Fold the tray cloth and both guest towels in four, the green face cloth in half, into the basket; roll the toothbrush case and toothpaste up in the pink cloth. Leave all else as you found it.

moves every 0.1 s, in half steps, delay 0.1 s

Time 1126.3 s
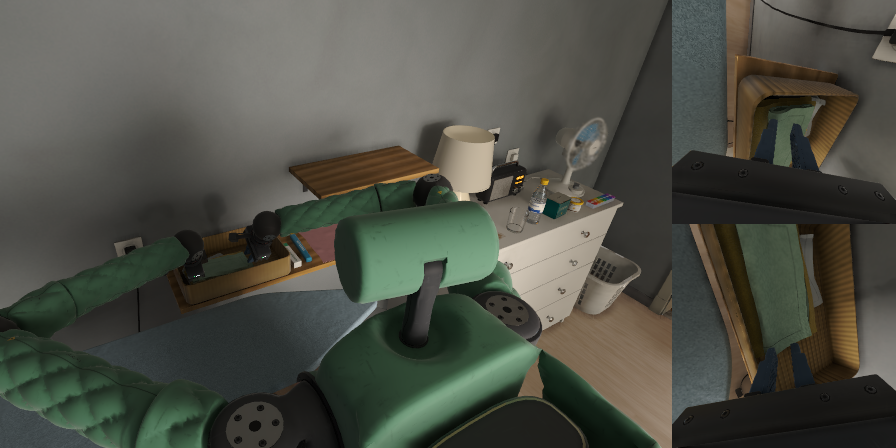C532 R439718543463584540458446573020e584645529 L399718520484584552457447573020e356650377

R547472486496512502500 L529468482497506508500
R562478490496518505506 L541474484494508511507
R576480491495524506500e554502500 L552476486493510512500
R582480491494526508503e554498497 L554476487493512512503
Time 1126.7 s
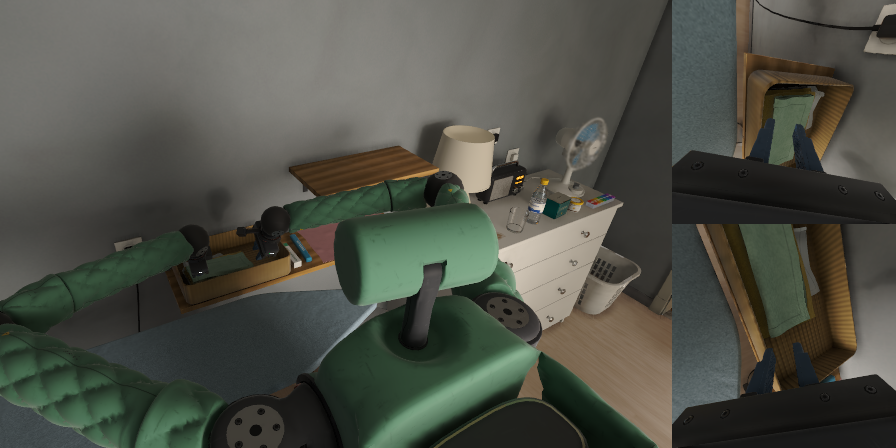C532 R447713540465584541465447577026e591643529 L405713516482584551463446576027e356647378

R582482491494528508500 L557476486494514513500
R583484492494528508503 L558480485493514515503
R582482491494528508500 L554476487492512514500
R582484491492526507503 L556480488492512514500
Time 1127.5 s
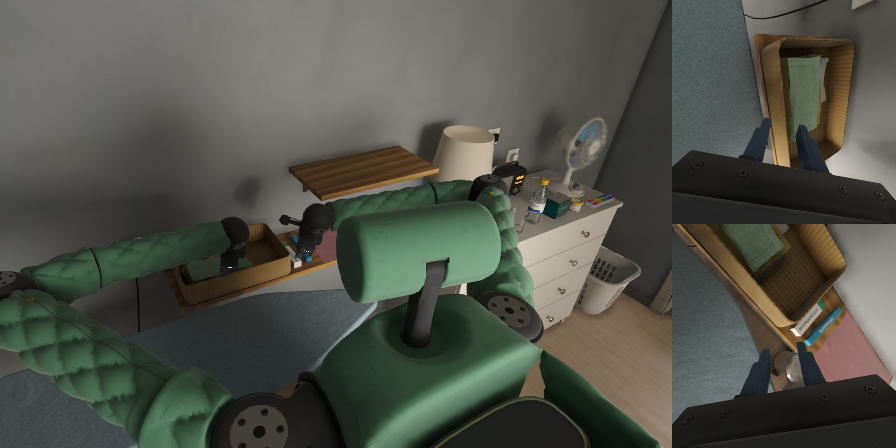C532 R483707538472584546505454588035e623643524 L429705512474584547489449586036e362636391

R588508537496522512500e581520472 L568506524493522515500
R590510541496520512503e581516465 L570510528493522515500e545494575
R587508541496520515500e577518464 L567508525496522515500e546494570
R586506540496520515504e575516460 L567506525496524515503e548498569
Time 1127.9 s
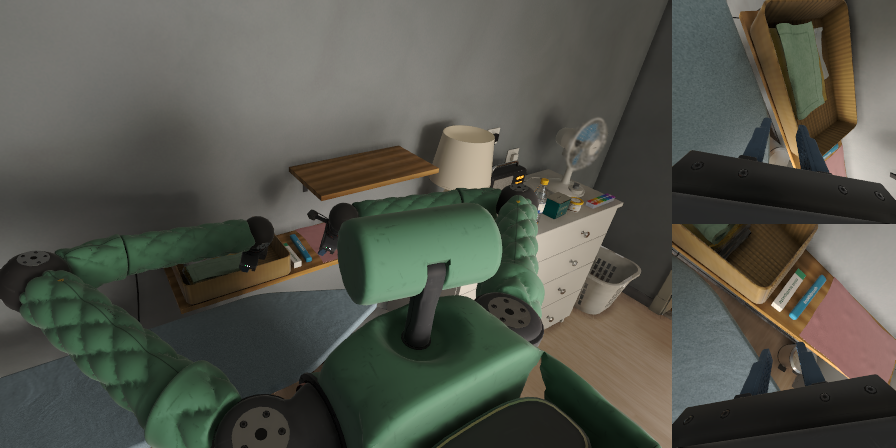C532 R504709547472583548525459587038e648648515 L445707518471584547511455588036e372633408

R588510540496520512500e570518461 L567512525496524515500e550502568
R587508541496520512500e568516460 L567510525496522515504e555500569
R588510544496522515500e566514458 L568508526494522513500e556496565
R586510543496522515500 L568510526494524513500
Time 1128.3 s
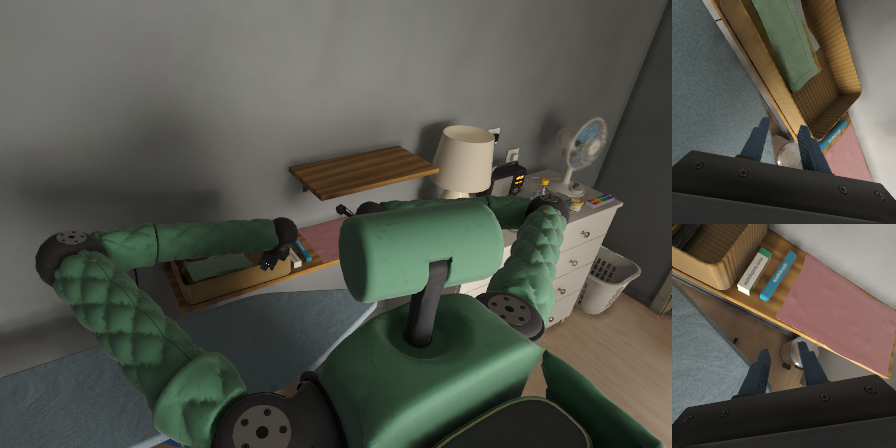C532 R521712555471582549541464584039e661650508 L458709523470582549529459587040e380632418

R589508543497520513500 L568510526495524516500
R587506541496520512503 L566506527496522515500
R584508542496520512500 L566508527496522515500
R582510542496520515500 L564512528494522513503
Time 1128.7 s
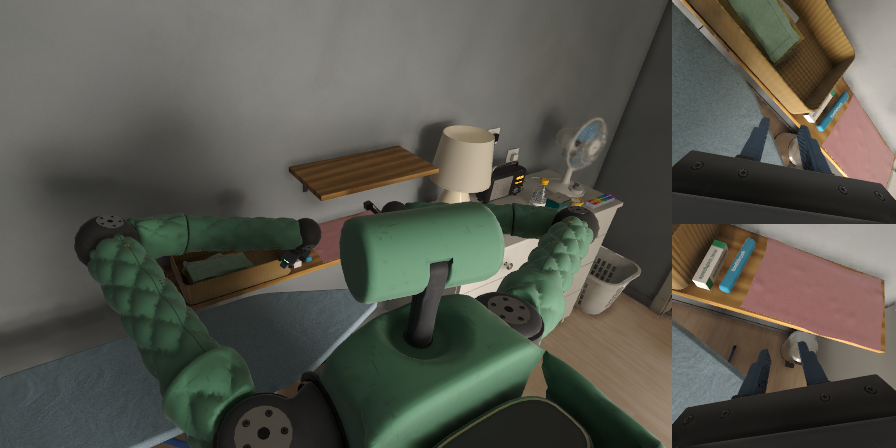C532 R541714566470581551557472578039e676652497 L473712530470581550548467581040e392630430

R574512546497518513500e530500472 L559514535494520513500e566506555
R563516550497516510500 L554518541496520512500e566510552
R555518556495514509500 L549522547496520512500e567516551
R549522557495514509500 L546526552496518512500e568522549
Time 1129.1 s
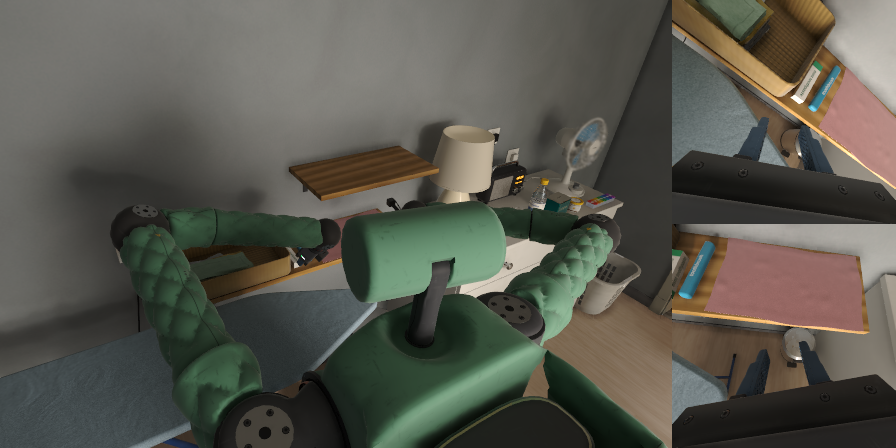C532 R557718576469579553569481570042e684652489 L487715538469580552563477574043e405630441

R546522557497514508500 L543526552496516512500e568526546
R545522559497514508500 L544526553494516511500e569530545
R545520559497512510500 L544526553495516509500e575526544
R547520560497512510500 L546526555497516510500e574530541
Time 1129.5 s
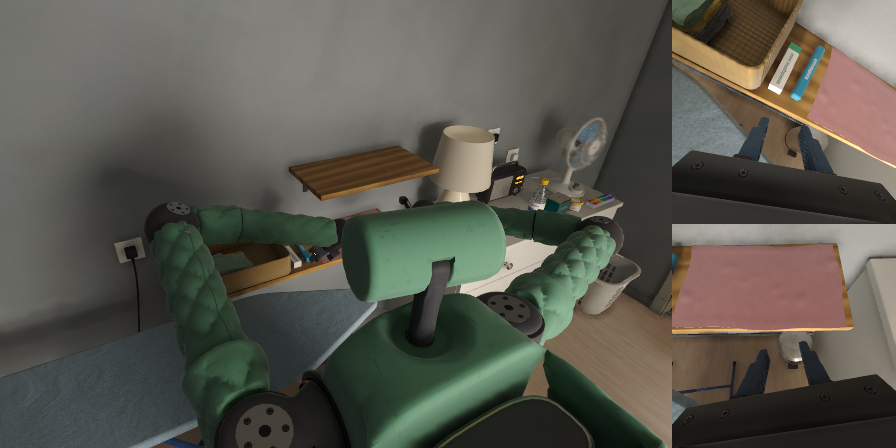C532 R568724590470579553577488563042e685653488 L497722550469580552574486566043e418633450

R546520557497512508500 L546524552496516512500e574538539
R543520555497514508500 L544526551494516511500e578536537
R540520552497512508500 L539526547495514509500
R535516546498510506500 L535518543498514509500
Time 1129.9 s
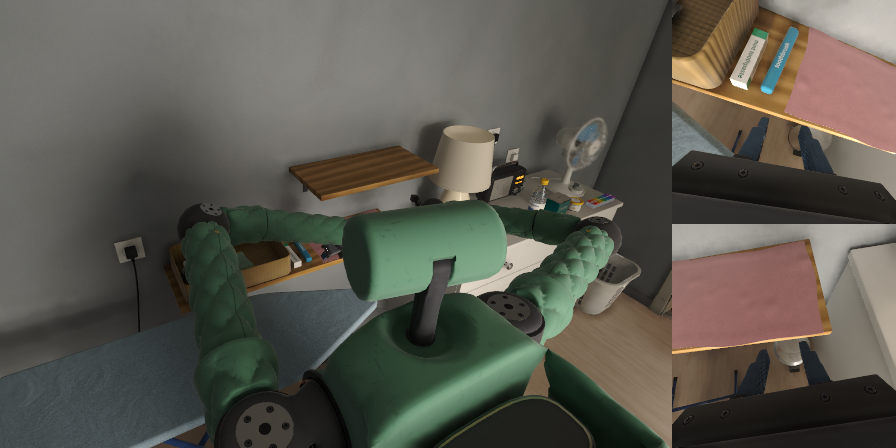C532 R578729603469579553583496555042e685654489 L507729563469579552582495557043e433638458

R523508531499508504500 L524510527499510504500
R512502514 L513504513500506503500
R503496502 L503498502
L500498497500500500500
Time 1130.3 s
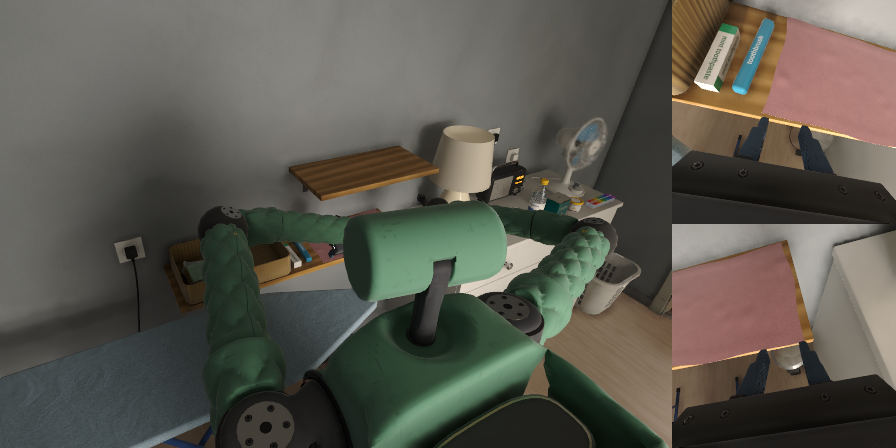C532 R584733611469579553586499551042e683656490 L513732570469579553586500550043e441641461

hold
hold
hold
hold
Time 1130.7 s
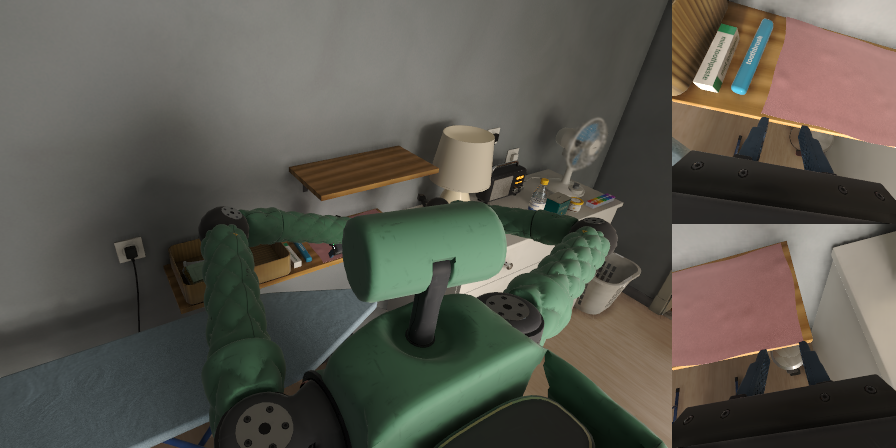C532 R584732611469579554586499551042e683656490 L513732570469579553586500550043e442641461

R498496496 L498496496
R495494493 L497496495
hold
hold
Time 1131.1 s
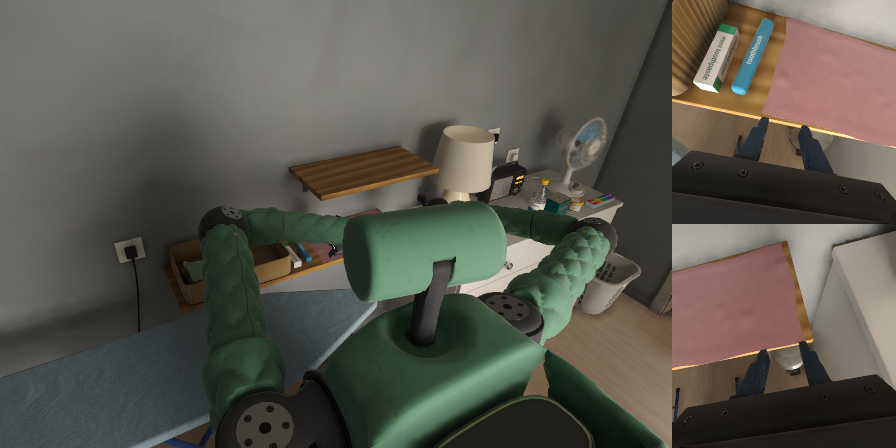C532 R583732611469579554586499551042e683656490 L513733570469579553586500550043e441641461

hold
R497500500 L497498500
R495504503499500502500 L493502502
R494508508 L489508507
R493510512 L485512509
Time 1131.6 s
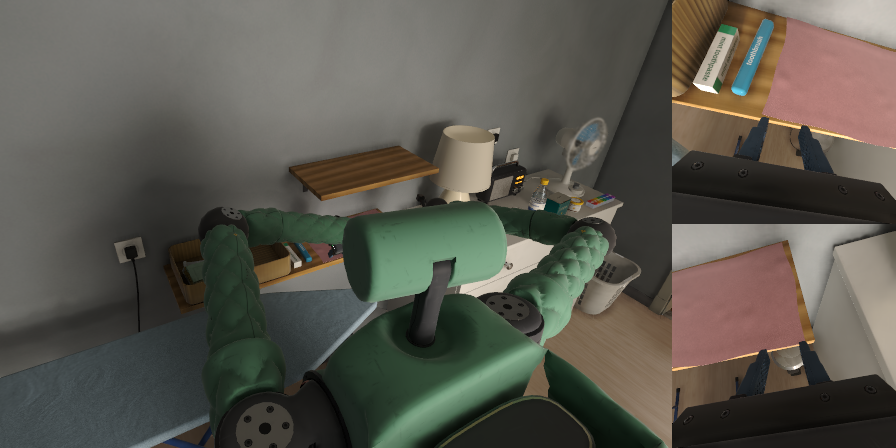C532 R583733612469579553586500551042e682656491 L512733571469579553586500551043e441642461

R490514515 L483514512
R488516516 L480516515
R489514514 L482514516
R491512511 L486512512
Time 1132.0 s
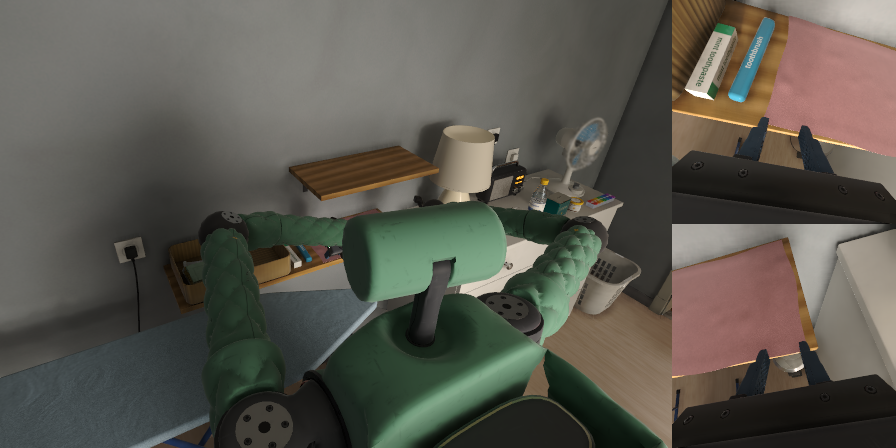C532 R581738616469579553586500551042e678657495 L508738574469579553586500551043e441646461

R492508507 L489508507e522518507
R495504503500502500500e477502520 L493504502e519516508
L497498500
hold
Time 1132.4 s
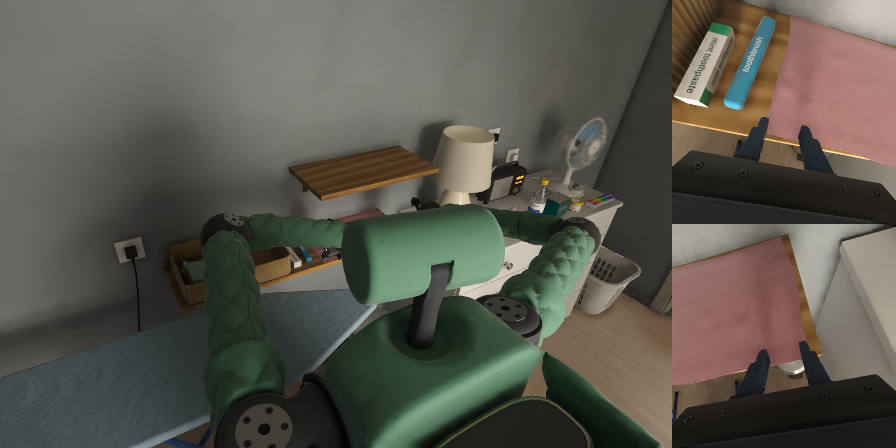C532 R580740618469579553586500550042e677658496 L506740576469579553586500550043e442646461

hold
hold
hold
R500496497
hold
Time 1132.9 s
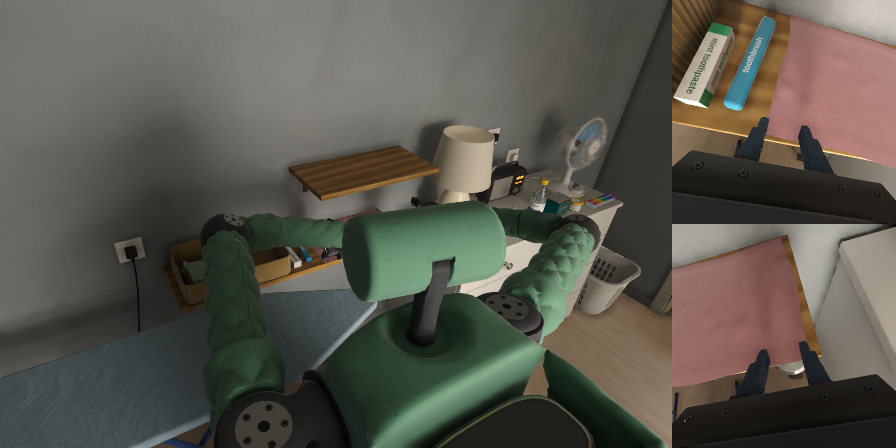C532 R580740618469579553587500550042e676657496 L506740576469579553586500550043e442646461

R498498499 L498498499
R497500498 L497500500
R496500499 L497502500
R497500500
L498500499
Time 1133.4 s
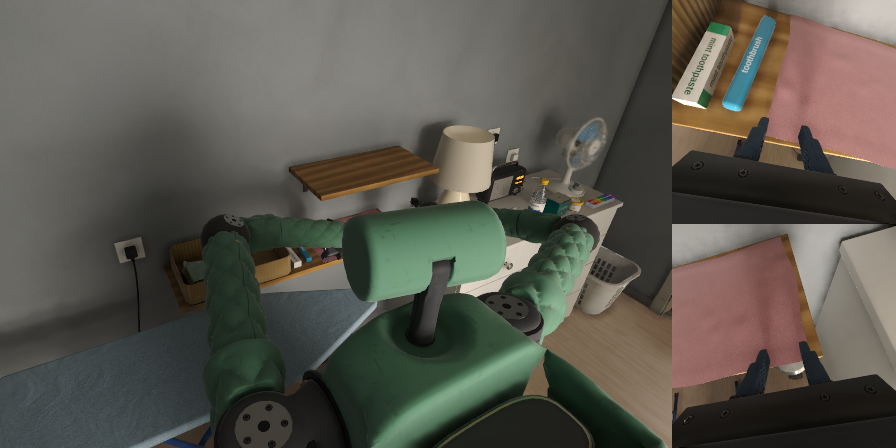C532 R579741618469579553587500550042e676658497 L506741577469579553586500550043e442647461

R498498499 L497500500
R498500499 L497502500
R496500499
R496500499 L498500499
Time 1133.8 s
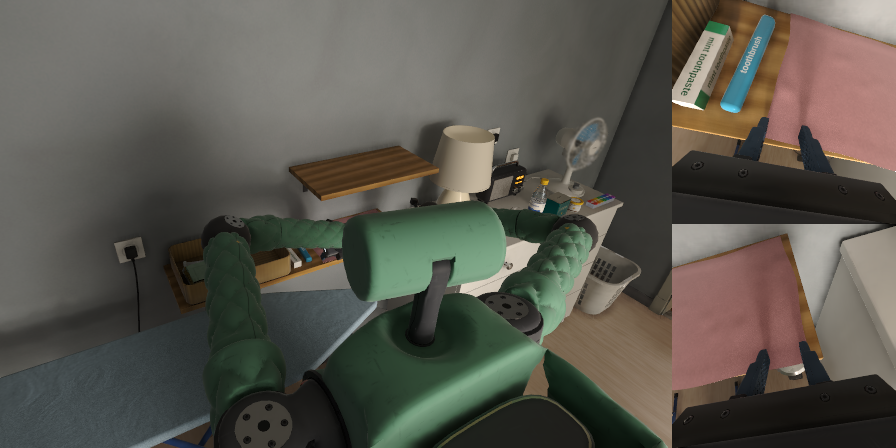C532 R579741619469579553587500550042e675658497 L505742578469579553586500550043e442648461

R497500498500500500494 L500500500500500500493
R495500496 L502498501
R492498494500500500490 L504496501500500500490
R492500494500500500492 L504498501500500500493
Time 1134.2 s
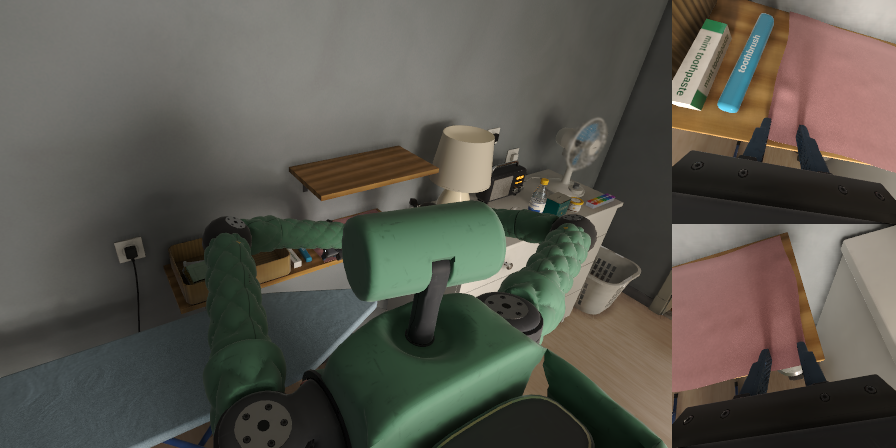C532 R578742619469579553587500550036e675658498 L506742578469579553586500550036e443648462

R492500494500500500490 L503500502500500500491
R492500494 L503500502
R491500495500500500495 L503502502500500500493
R491502495 L504502501
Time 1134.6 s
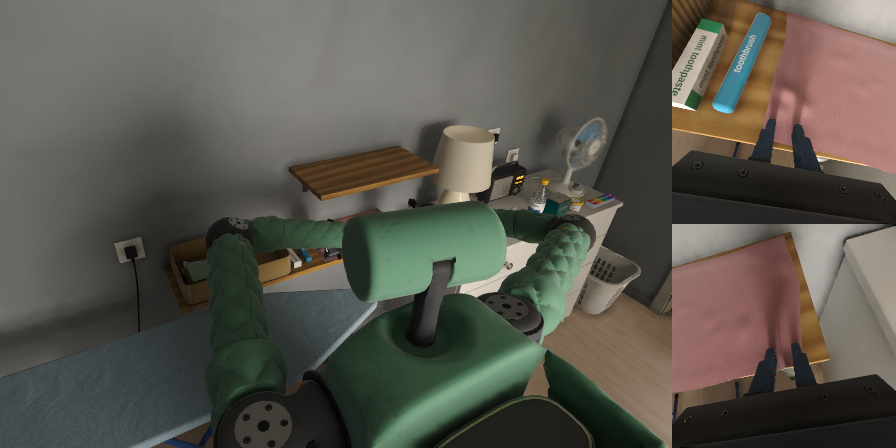C532 R577742619469579553587500550022e674658498 L507742579469579553586500550024e444649462

R492502494500500500491 L504502501500500500491
R493502492500500500491 L506502502500500500492
R492502494498500499495 L506504502500500500495
R492502494 L509504502
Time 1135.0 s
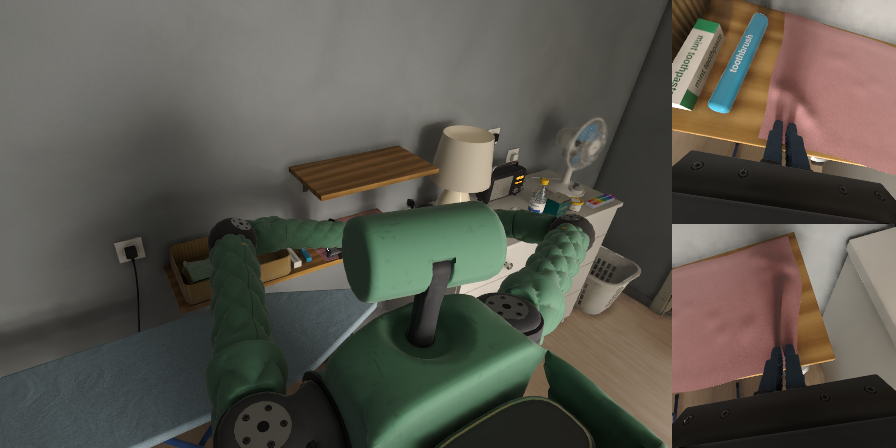C532 R575742618469578554587500550006e673659499 L508742580469579553586500551006e446650463

R492502494 L507504501
hold
hold
hold
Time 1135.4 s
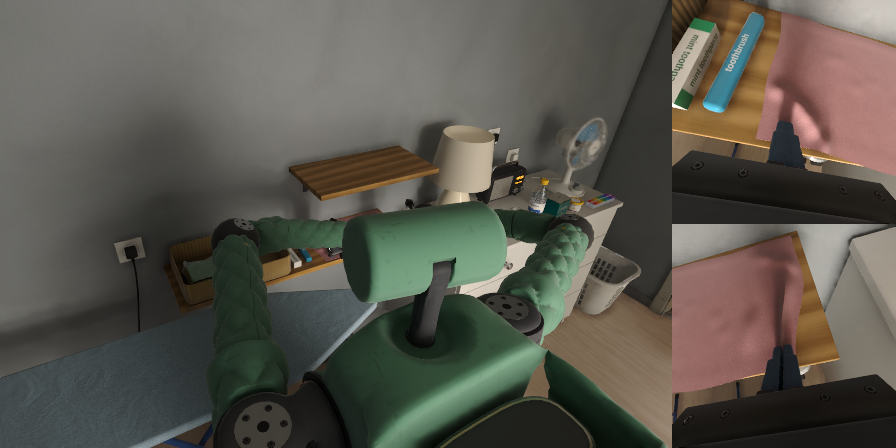C532 R574742618469579554587500550002e673659499 L509742581468579553586500551000e447650463

L500502497
L501500496
L502494494
L505488491500500497517
L505484491
L505486494500500500540
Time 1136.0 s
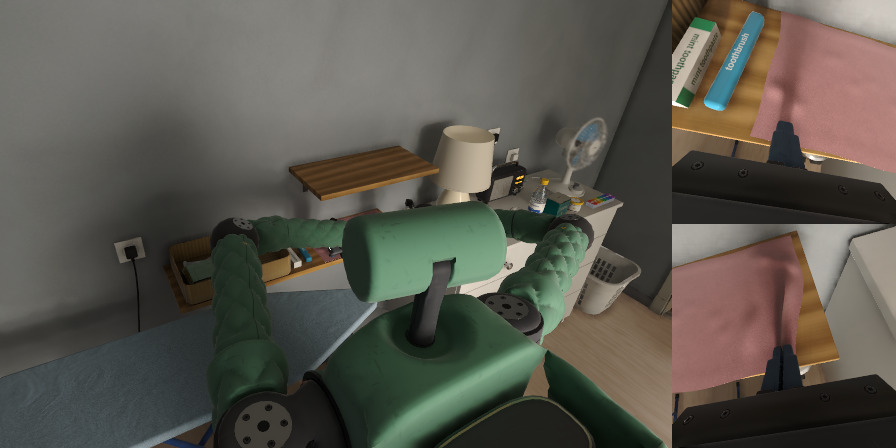C532 R574742618469579553587500550002e673659499 L509741580469579553586500551016e446649463

L508490496500500500528
L508494499500500500521
L506500499
L503504500
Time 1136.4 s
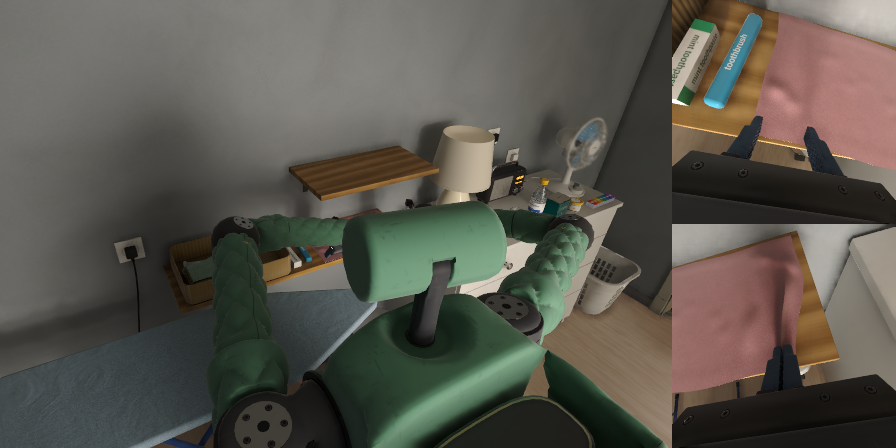C532 R574742618469579553587500550002e673659499 L511740580469579553586500551058e448649463

L501502498
L500500497
hold
hold
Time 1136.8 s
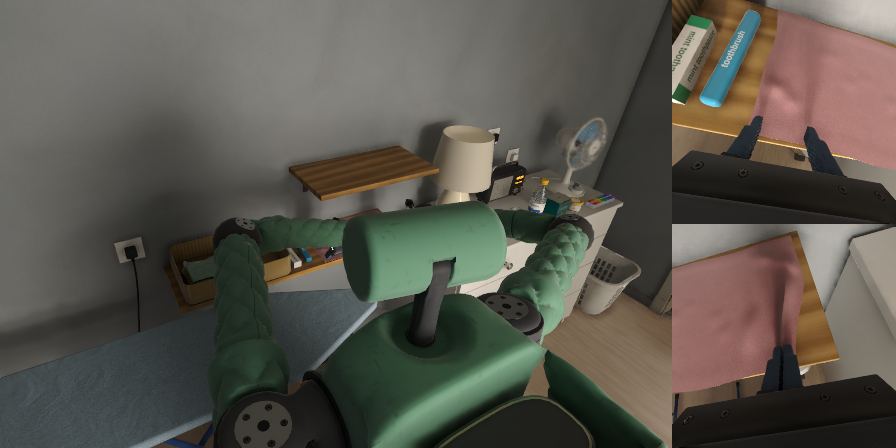C532 R574742618469579553587500550002e673659499 L511741580469579553586500551058e448650463

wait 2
L498500499
L497502500
L497502500
L497500500
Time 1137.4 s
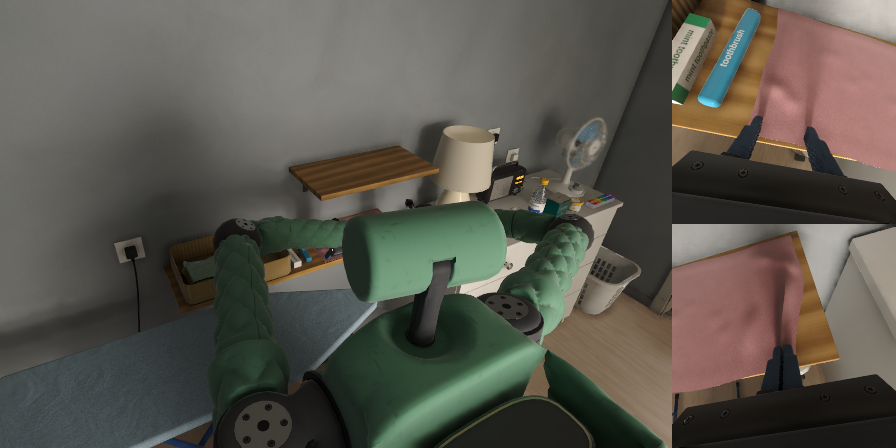C532 R574742618469579553587500550002e673659499 L511742581469579553586500551058e448651463

L497502500
L497502500
L497502500
hold
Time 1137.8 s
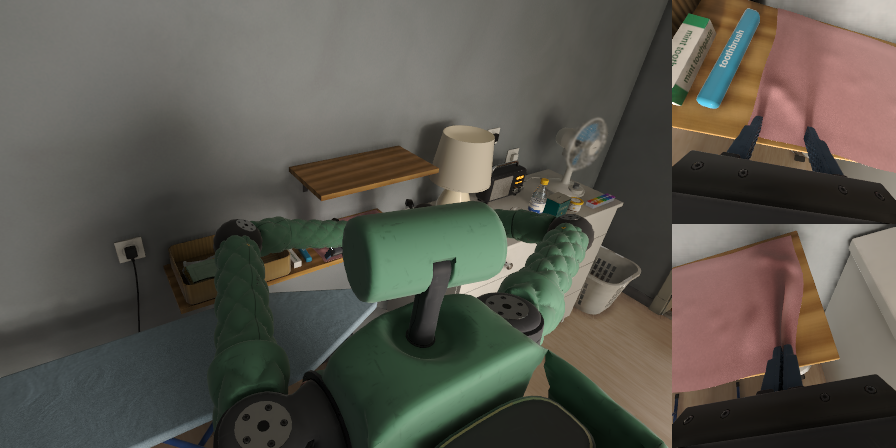C532 R574742618469579554587500550002e673659499 L511742581469579553586500551058e449651463

hold
hold
L498504499
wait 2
L498502499501500498494
L500502500
L500504500500500500490
L503504500
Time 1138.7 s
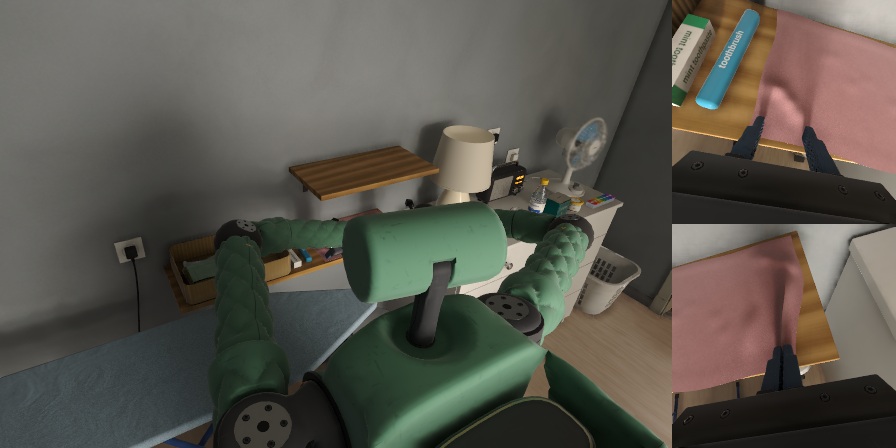C532 R574742618469579553587500550002e673659499 L511742582469579553586500551049e449651463

L503502500498500499495
L503504500
L503504500501502498495
hold
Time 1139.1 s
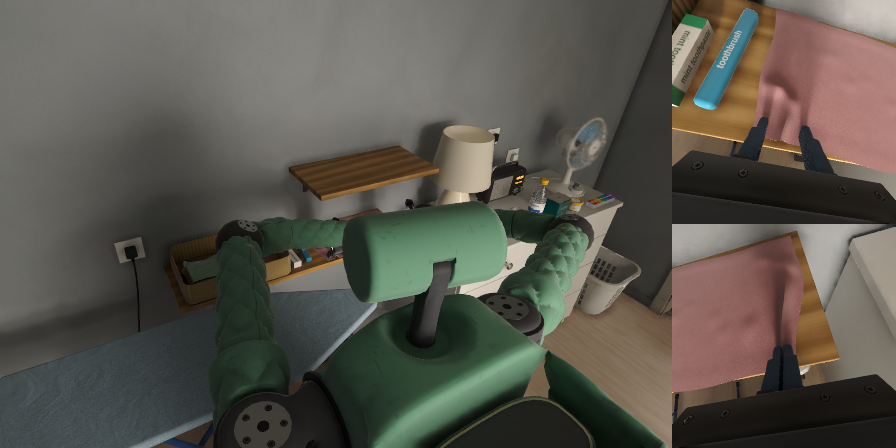C532 R574742618469579553587500550002e673659499 L511742582469579553586500551039e450652464

L504504498500500500496
hold
L504504498498500499495
L503504500
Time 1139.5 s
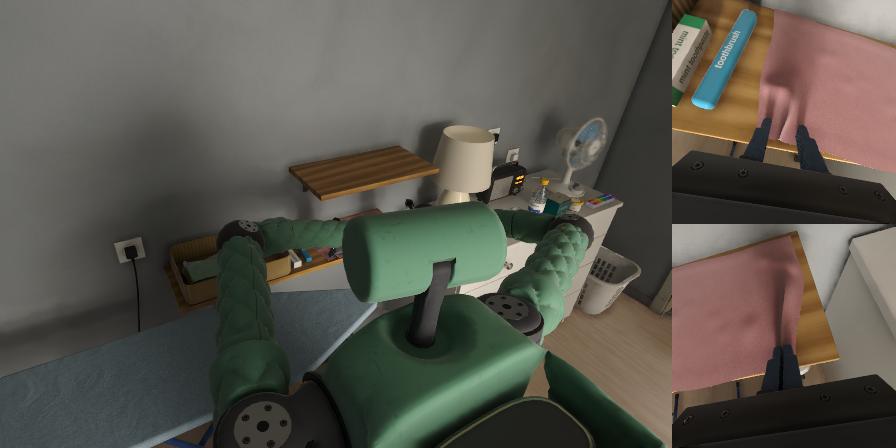C532 R574742618469579553587500550002e673659499 L512742582469579553586500551030e450652464

L503504500501500498495
L504504498
L504504498500500500495
hold
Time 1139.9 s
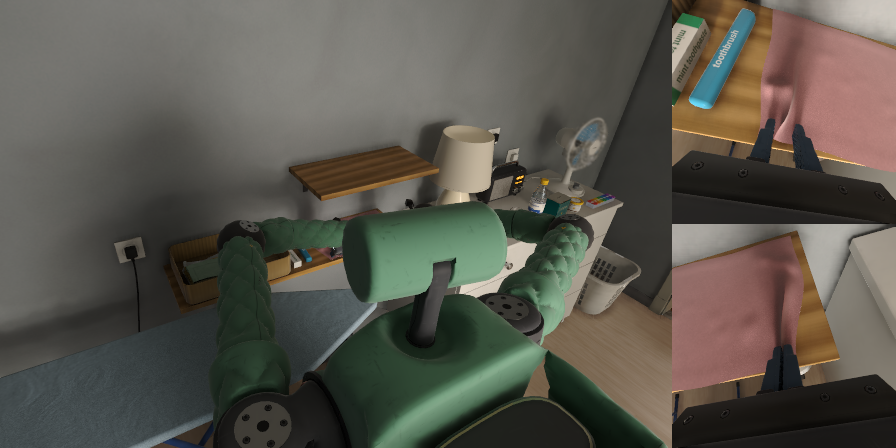C532 R574742618469579553587500550002e673659499 L513742583469578554586500551021e451652464

L503504500498500499496
L503504500
L503504500498502499494
L503504500
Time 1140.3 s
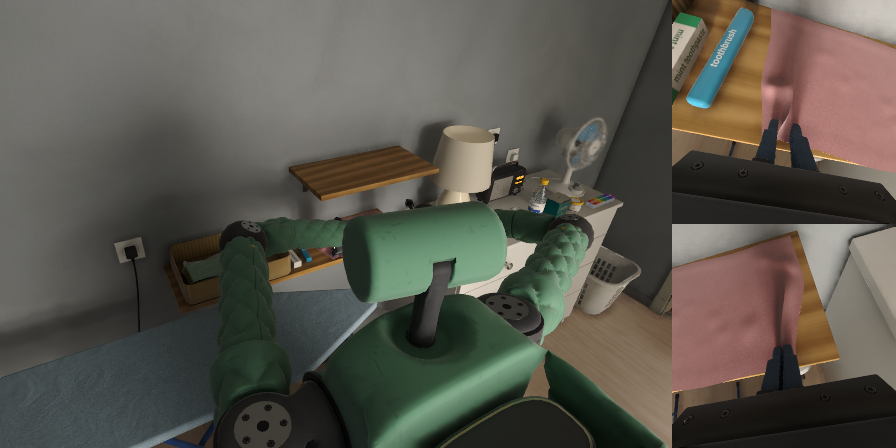C532 R574742618469579553587500550002e673659499 L513742583469579553586500551012e452652464

L503504500501500498494
L503504500501500498494
hold
L501506498
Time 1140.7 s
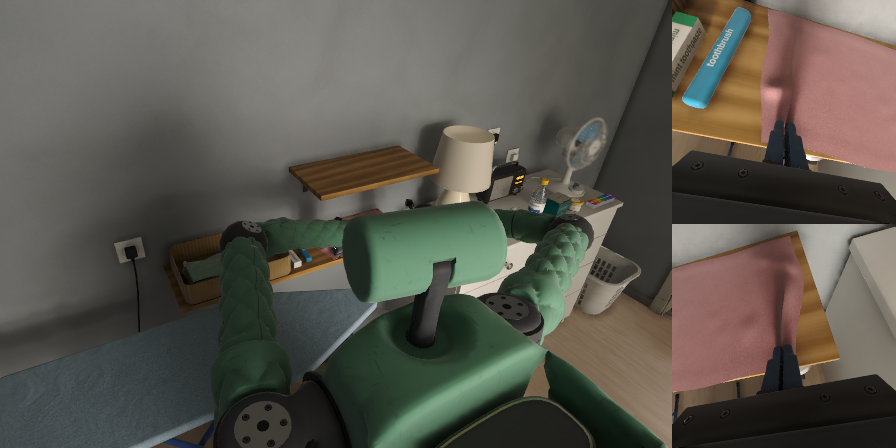C532 R574742618469579553587500550002e673659499 L514742584469579554586499550004e452653464

hold
hold
L501504496
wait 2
R501500496 L501502496
R501496496 L501500496
R502490494 L501494493
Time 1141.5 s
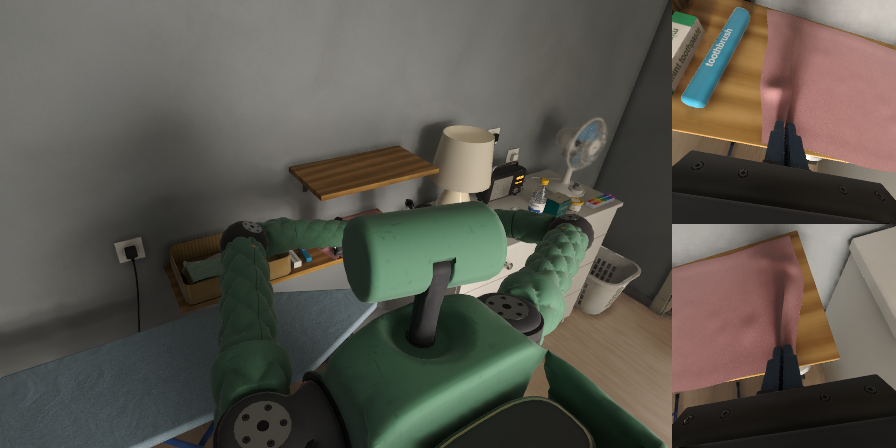C532 R574742618469579553587500550002e673659499 L514742584469579554586499550004e452653464

R503484490 L503486490
R506476487 L504478485
R508472483 L507474482
R509472479 L509474479
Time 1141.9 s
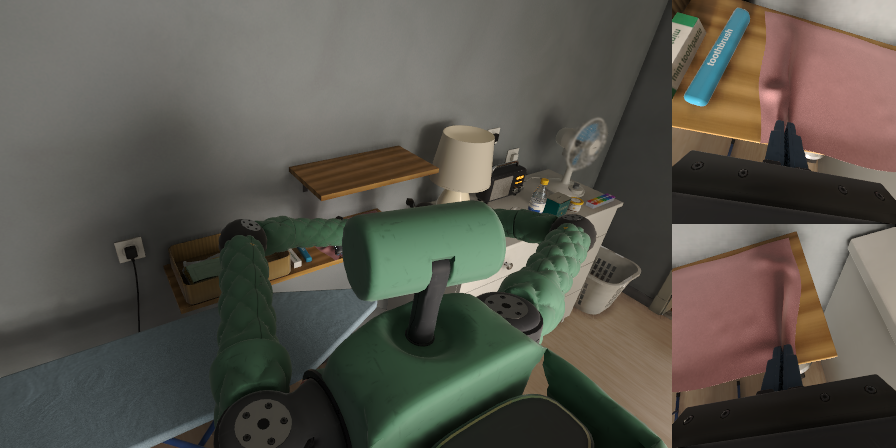C532 R575740617469579553587500550002e675658497 L515740583470579553587499550003e451651464

R510476475 L512474476
R514476473 L514476473
R516474470 L516476470
R516474470 L515474468
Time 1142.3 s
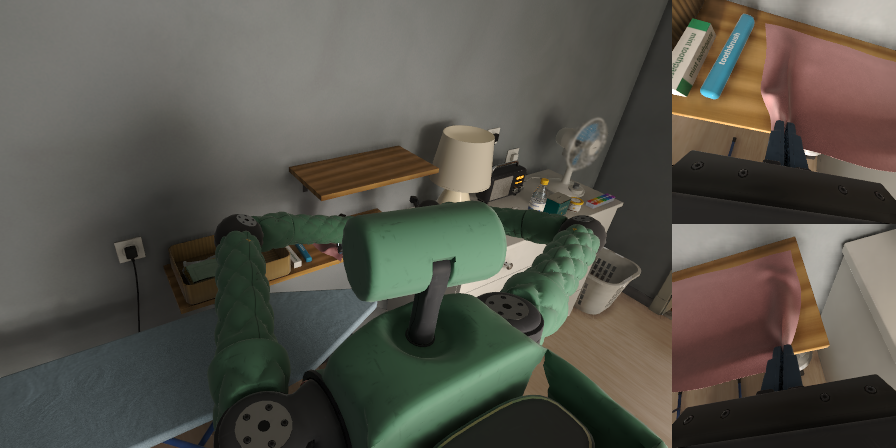C532 R578734611469579553587500550002e681656492 L518735577470579554587499550003e449646463

R515472468 L515472468e515488504
R516470470e512494489 L515470468497500500500e512488502
R515468471498498499500 L514468470
R514462473 L512464472498498499500
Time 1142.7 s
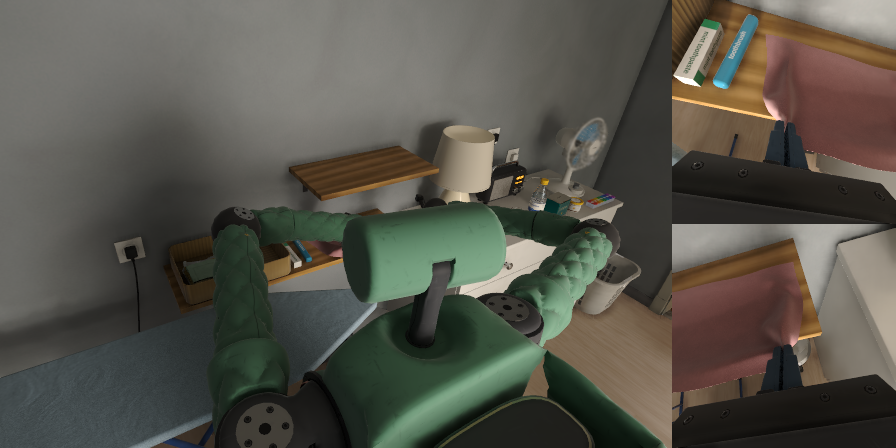C532 R581730606469579553587500550002e685655488 L521730572470579553587499550003e448642463

R514462473496500499500 L512462472497498498500
R513458474496500499500 L514458473494500498500
R513458474495500496500 L514458473
R514458473 L514458473497500498500
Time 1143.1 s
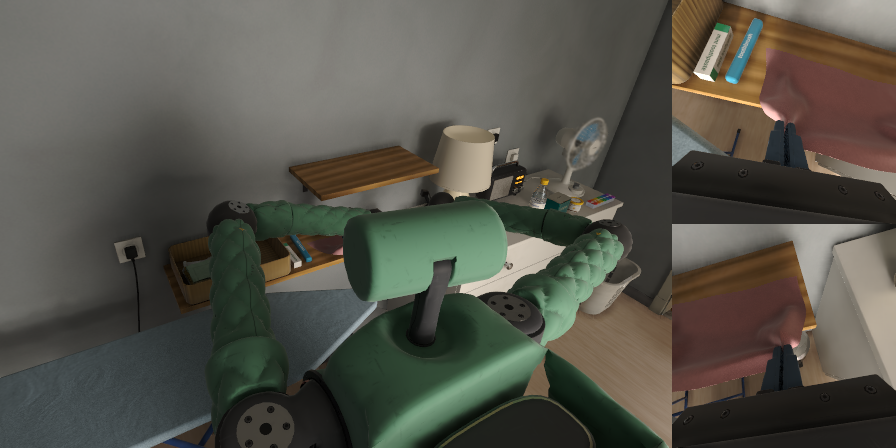C532 R585721600470581551586501550002e690653483 L525721566471581551586500550003e446636462

R511456473497498498500 L514456473495498496500
R512454476495498496500 L510456475494498498500e510486500
R509454479495500496500 L510454477494500498500e512486502
R509454482494500498500 L508454481495500496500e509490502
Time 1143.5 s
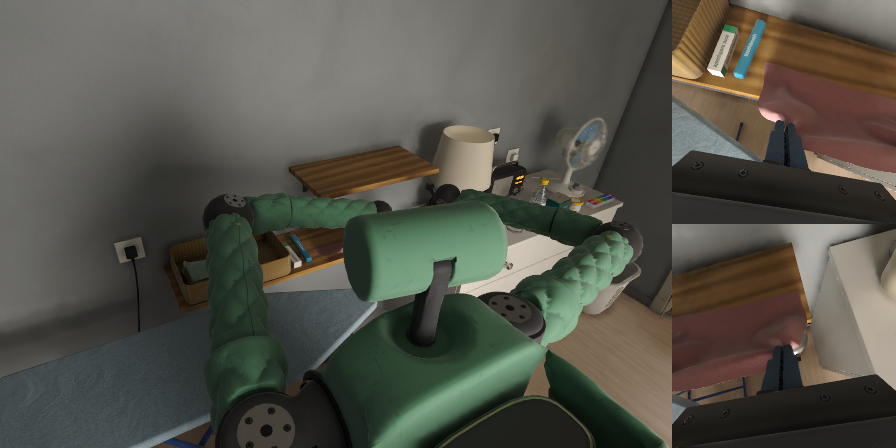C532 R587713595471583548586500551002e693652480 L527713561472583548586500551003e445632461

R508452483494500498500 L507452482495498496495
R507450485494498495500 L508450483494498498500
R507450485494498495500 L508450483494500498500
R507450488495500496500 L507452482494500498500
